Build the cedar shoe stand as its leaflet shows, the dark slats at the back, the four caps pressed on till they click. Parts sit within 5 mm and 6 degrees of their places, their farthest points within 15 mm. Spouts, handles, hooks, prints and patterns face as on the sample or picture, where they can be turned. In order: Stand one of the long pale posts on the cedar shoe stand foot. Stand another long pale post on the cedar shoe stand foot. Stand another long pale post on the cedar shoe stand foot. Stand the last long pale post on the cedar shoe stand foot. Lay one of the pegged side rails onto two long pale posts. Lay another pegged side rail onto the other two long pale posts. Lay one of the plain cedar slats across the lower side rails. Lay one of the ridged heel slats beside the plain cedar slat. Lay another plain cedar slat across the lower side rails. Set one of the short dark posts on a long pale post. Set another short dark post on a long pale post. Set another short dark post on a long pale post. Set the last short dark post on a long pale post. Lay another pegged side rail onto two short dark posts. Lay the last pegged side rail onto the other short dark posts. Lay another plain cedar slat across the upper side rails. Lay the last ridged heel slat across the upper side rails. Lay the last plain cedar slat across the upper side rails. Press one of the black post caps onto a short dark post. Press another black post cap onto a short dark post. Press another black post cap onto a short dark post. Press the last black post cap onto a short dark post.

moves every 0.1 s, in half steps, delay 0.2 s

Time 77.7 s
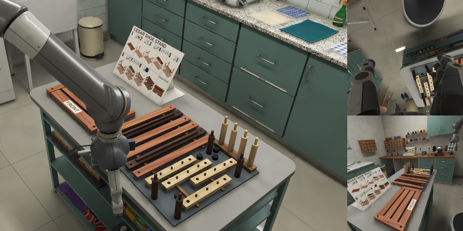C536 R471694435500600500469500595152t500408676i530590678m500590678r470590678e388575457

hold
Ri500503499r500503499
Ri500513494r500513494
Ri500520490r500520490
Ri500527483r500527483
Ri500521485r500521485
Ri500513490r500513490
Ri500507494r500507494
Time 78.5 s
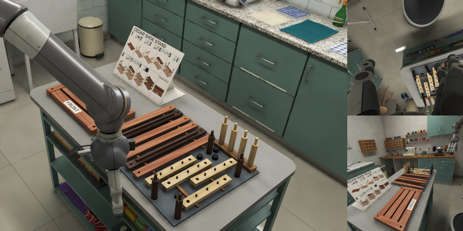C536 R471694435500600500469500595152t500407676i530615665m500590678r470615665e388575457

hold
Rt500501500m500499500
R495502497500502500500t500509500m500491500
R485504494500508502500t500512500m500488500
R472508487500514502500t500511499m500489499
R459512482501520502500t500509499m500490499
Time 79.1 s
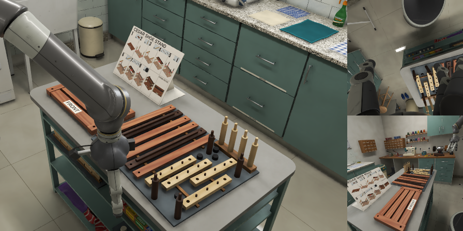C536 R470694435500600500469500595152t500410676i530625657m500587679r470625657e388575456

R448514478501526504500t500507500m500489500
R442516474501530504500t500507500m500488500
R442518474501530504500t500507500m500488500
R440518474501530504500t500507500m500488500
R442516474501528504500t500508500m500488500
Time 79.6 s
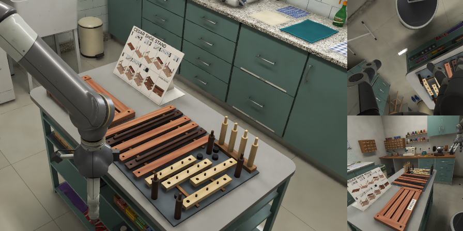C536 R457698429497600501493499600116t500426676i530625657m500565678r470625657e381572455

R446516477501526504500t500508499m500488500
R457512480501522504500t500509499m500488500
R472508487501516504500t500509500m500488500
R485506492501508502500t500510500m500488500
Rt500510500m500488500
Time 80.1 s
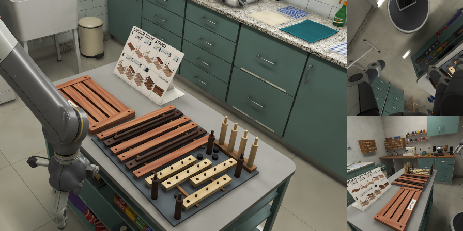C536 R443702423495600503516498599089t500436676i530625657m500549678r470625657e377571453

R498500500t500510500m500488500
Rt500511500m500488500
Rt500512500m500488500
Rt500512500m500495500
Rt500512500m500495500
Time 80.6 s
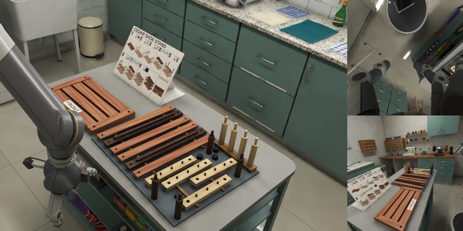C536 R441703422494600504520497598057t500450676i530625657m500530678r470625657e377571453

Rt500512500 B500500507
Rt500512500 B500500522
Rt500512500 B500500540
R500500502t500506498i500498502m500490496r500498502 B500500554
Rt500502500i500500501m500500499r500500501 B500500561
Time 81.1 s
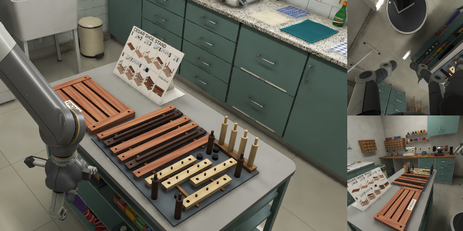C536 R443703427494600504515497599030t500469676i530625657m500522678r470625657e377571455

R500500502t500505499i500499501m500494498r500499501 B500500563
Rt500515495i500496503m500482493r500496503 B500500559
Rt500500501i500501499m500504502r500501499 B500500549
Rt500498502i500505496r500505496 B500500534
R500500498i500505496r500505496 B500500517
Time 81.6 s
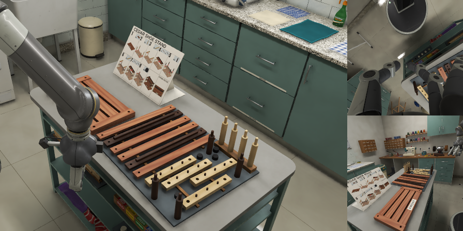C536 R445703451493600502492497600004t500481673i530620662m500508673r470620662e375571463

Ri500503497r500503497 B504500504
R500500498t500499500 B514500499
B527500499
Ri500503497r500503497 B538500499
B547500499
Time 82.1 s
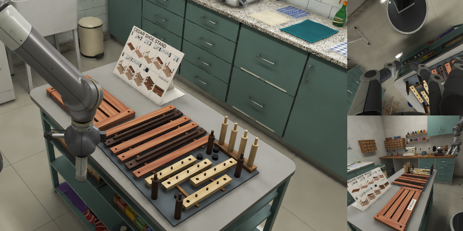C536 R448702457493600502488497599022t500476676i530622659m500522678r470622659e379571468

B555500500
B560500500
B562500500
B561500500
B559500500
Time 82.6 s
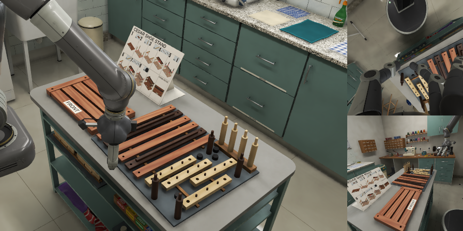C536 R469703473493600502488497599022t500476676i530622659m500522678r470622659e398571482

B553500500
B545500500
B535500500
B524500500
B511500500
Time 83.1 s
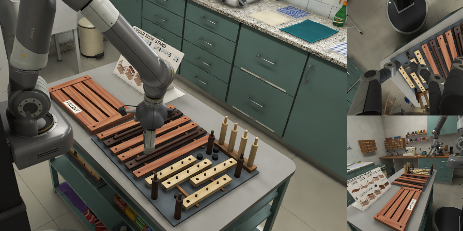C536 R494703491492600502488497599022t500476676i530622659m500522678r470622659e423571500

B502500507
B499500522
B500500535
B500500537
B500500526
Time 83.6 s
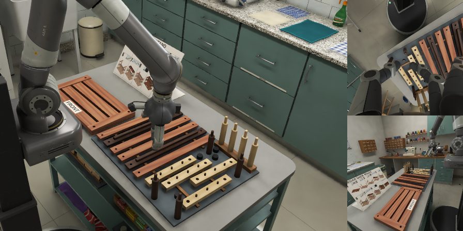C536 R499703497493600502485497599022t500476676i530622659m500522678r470622659e428571505

hold
hold
hold
R500500500
hold
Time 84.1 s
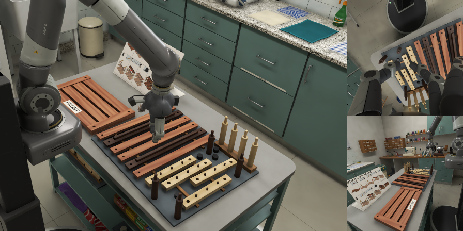C536 R498703506493600501478497597022t500476676i530622659m500522678r470622659e426571507

hold
hold
R502484500
R505470505500502500500
R528472521500512502500
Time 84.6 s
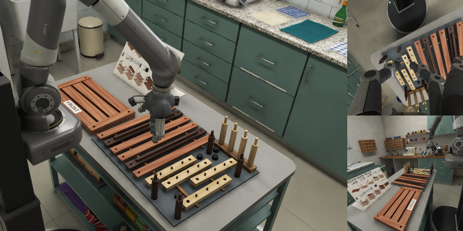C536 R498701506492600501478497597022t500476676i530622659m500522678r470622659e426571507

R555484539501524504500
R574502552503530507500
R579516557503534507500
R579522557503536507500
R579526559503536505500
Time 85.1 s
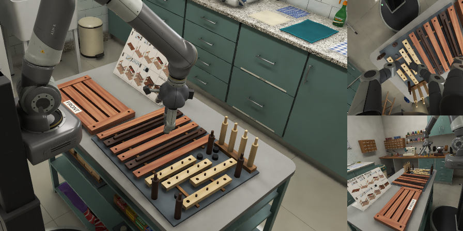C536 R513699516489599504500496600022t500476676i530622659m500522678r470622659e438576514

R581528560503534503500
R581526558503534503500
R580526555505536503500
R579526557505536503500
R581526558505534503500
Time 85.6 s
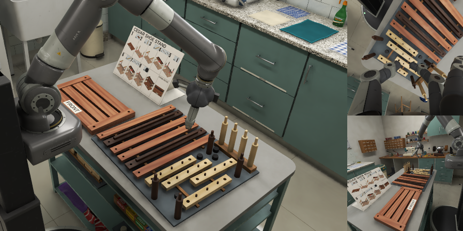C536 R533705531486598510531495595022t500476676i530622659m500522678r470622659e455586523

R581526558506534501500e557562530
R579528557506536501500e553564529
R579526557506536501500e550566522
R580526555508536502500e550568516
R580526555508536500500
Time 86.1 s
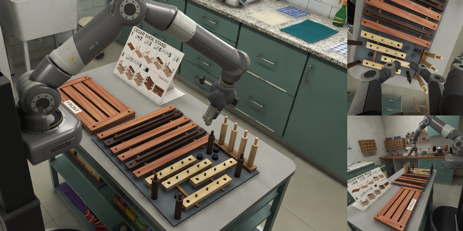C536 R557713549487597520564493577022t500476676i530622659m500522678r470622659e476607532

R580528555508536500500
R578530555506536499500
R572538552506532499500
R562542543507528497500
R541538526505518497500
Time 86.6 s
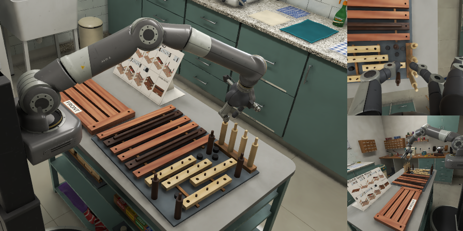C536 R578722564492596528585492552022t500476676i530622659m500522678r470622659e489630535

R522530513503510497500
R509516504
hold
hold
hold
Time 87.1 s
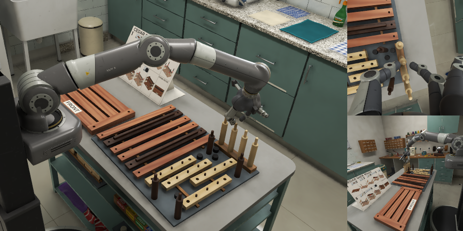C536 R584728569496595531590490543022t500476676i530622659m500522678r470622659e492639535

R500510500
R498520501502500500500
R498530500
R500532500
R500530500
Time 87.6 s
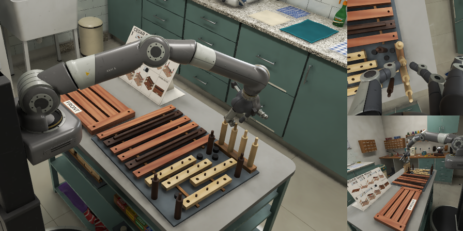C536 R584731569496595531590489543022t500476676i530622659m500522678r470622659e492639535

R500524500
hold
hold
hold
hold
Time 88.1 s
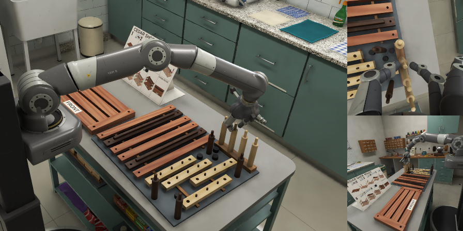C536 R584737568496595532590489543022t500476676i530622659m500522678r470622659e493642534

Rt500504500i500503497m500496500r500503497
Rt500505500m500495500
Rt500505500m500495500
Rt500505500i500503497m500495500r500503497
Rt500505500m500495500
Rt500505500m500495500
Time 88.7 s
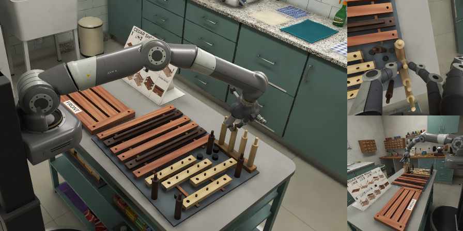C536 R584737569496595532590489543013t500481676i530622660m500517678r470622660e493642534

Rt500503499i500503497m500494498r500503497
R500502500t500511495i500500499m500480491r500500499
Rt500520490i500497503m500469483r500497503
Rt500522489i500494505m500466481r500494505
R500496500t500522489i500494505m500466481r500494505
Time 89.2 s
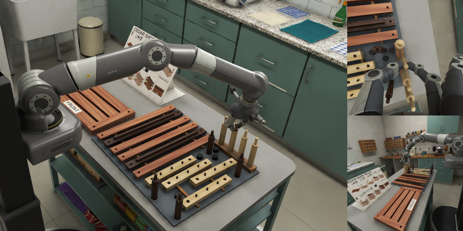C536 R584737569496595532590489543006t500484676i530618662m500513678r470618662e493642534

R500484500i500493505r500493505
R498468500i500495504
R498444500i500496503r500496503
R500422502r500495503
R495406503
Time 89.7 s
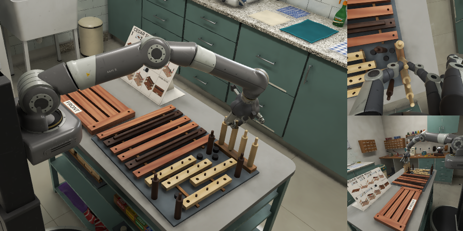C536 R584733568496595532590489543005t500485675i530611669m500513678r470610669e493640534

R490398506r500499501e480456506
R485394511r500497501
R478398515
R468404521
R456410529r500495502
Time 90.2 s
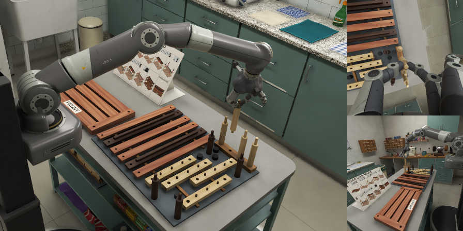C536 R582706570497595532590489543005t500485675i530608670m500513678r470604672e488628535

R441426542r500494503
R431444552r500494503
R421466558
R417484559
R414496560500502502500e429452533
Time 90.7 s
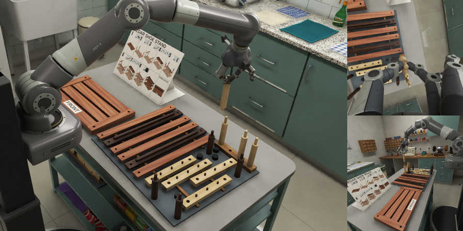C536 R567685581497595532590489543005t500485675i530608670m500513678r470597675e474610539

R414500562
R414502562
R414502560
R412502560
R412502562
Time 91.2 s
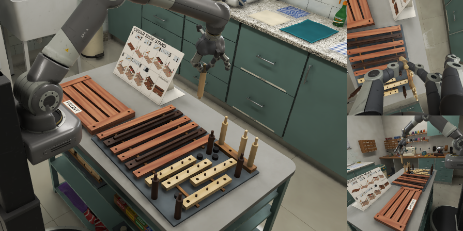C536 R543685598497595532590489542005t500485675i530608670m500513678r470596676e455596547

R414502562498502500500
R414502560
R414502560
R414502560e450488511
R414502562e452492511
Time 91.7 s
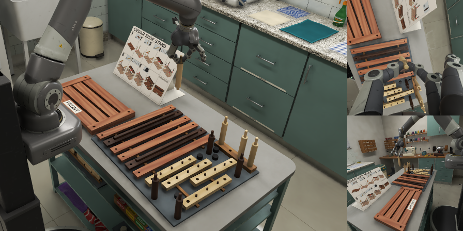C536 R518686615497595531591489541005t500485675i530608670m500513678r470596676e439589549

R414502562e455492510
R414500562
R414502560
R414502560501502502500
R414502562
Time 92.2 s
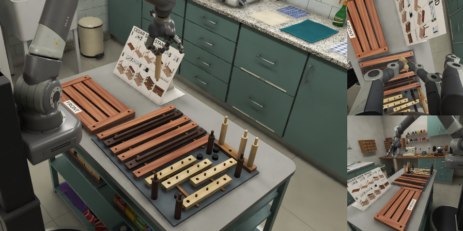C536 R492686635497595531591489541005t500485675i530608670m500513678r470596676e424586553

R414502562500500500500
R414502562
R414502562
R414502560e456512521
R415502558502502500500
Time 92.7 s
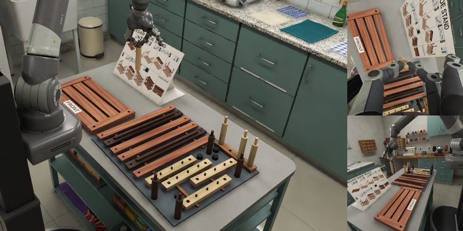C536 R471687650497595531591490540005t500485675i530608670m500513678r470596676e416586556

R412502562
R414502560
R416502561
R414502562
R414502562500502500500
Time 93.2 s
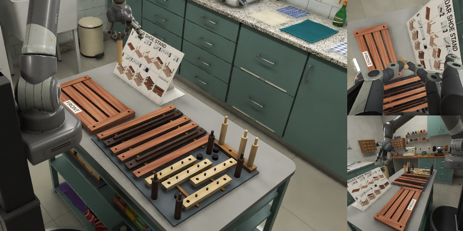C536 R447688667497595532591490539005t500485675i530608670m500513678r470596676e405590562

R414502560
R414502560
R414502560
R414506560
R417520559e463552537
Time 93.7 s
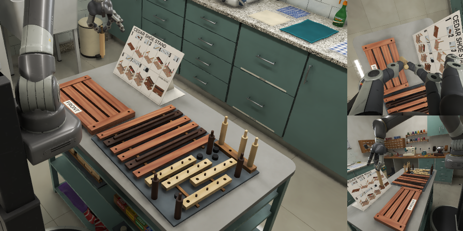C536 R420688687498595531592490538005t500485675i530608670m500513678r470596676e394601573

R421536556502500500500
R436560547
R451580536
R467592525
R480598516502502500500
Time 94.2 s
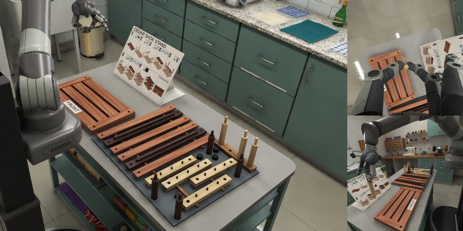C536 R402699700498595531592489538005t500485675i530608670m500513678r470596676e387614581

R489596510
R495586503
R502562500
R502540499
R500518498
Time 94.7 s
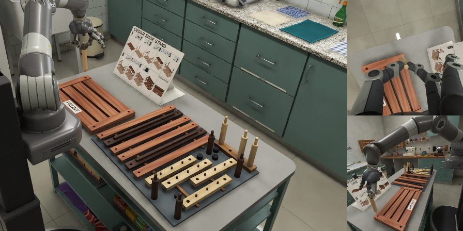C536 R397724703498595531592490538005t500485675i530608670m500513678r470596676e385628588

hold
hold
hold
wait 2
R502506499
R502512499
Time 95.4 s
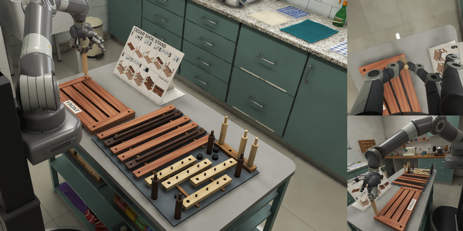C536 R397728703498595532592489538005t500485675i530608670m500513678r470596676e385630589

R500516498
R500514498
R500512498
R500510498
R500510498
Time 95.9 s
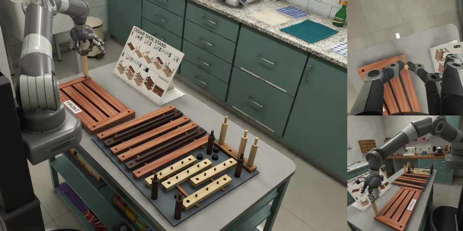C536 R397731703498595532592489538005t500485675i530608670m500513678r470596676e385631589

R500508500
R500506500
hold
R500506498
hold
hold
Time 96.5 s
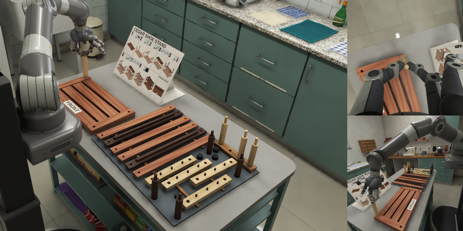C536 R397733703498595532592489538005t500485675i530608670m500513678r470596676e385631590

R496514499500500498500
R494522499501500496500
R494528499499500496500
R497534497499500496500
R499538498
